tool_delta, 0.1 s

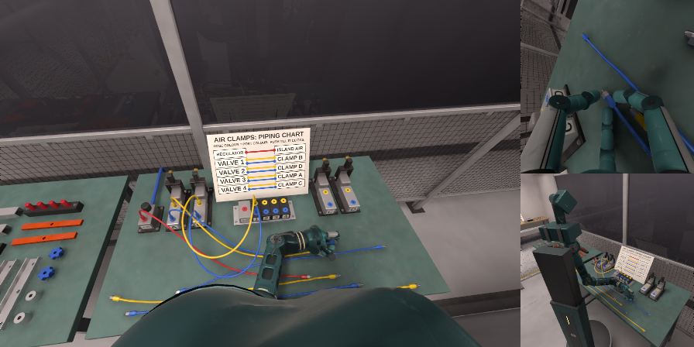R 276 789 304, 77 61 17, -60 79 -13, 24, tips 0 -21 152, 17 10 152, -17 10 152. Base. Head -34 51. Camera 809, 0 78 63, 100 0 0

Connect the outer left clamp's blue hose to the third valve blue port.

R500502501500500500507i505503502m496502502 B500500500
